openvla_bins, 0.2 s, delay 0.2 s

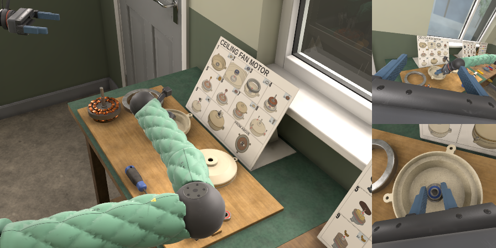R -68 1 1503, 30 28 91, 89 27 -37, 30. L -454 -335 1424, 99 10 -3, -8 57 -82, 110. Base. Camera 936, 0 -80 -60

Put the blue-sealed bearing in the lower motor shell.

128 125 126 128 128 128 0 128 128 128 128 128 128 255 128 128 128
